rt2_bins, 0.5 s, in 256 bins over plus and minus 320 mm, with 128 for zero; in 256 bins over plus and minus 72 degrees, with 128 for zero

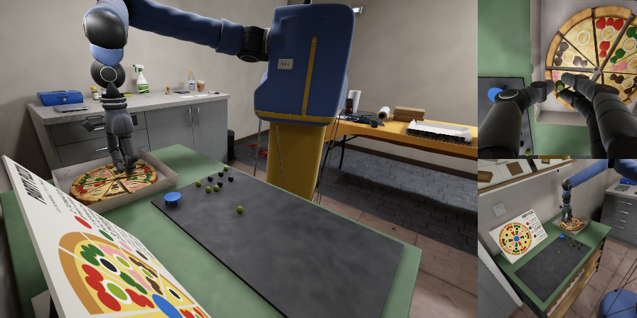R 749 -392 93, 1 1 -100, -42 -91 -1, 7, tips 0 -15 176, 15 15 178, -15 14 178. Base. Camera 1193 134 394, -85 -32 -41, -36 93 2

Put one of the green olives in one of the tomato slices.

0 142 89 124 128 128 128 248 128 128 128 128 128 128 128 128 128 128 128 128
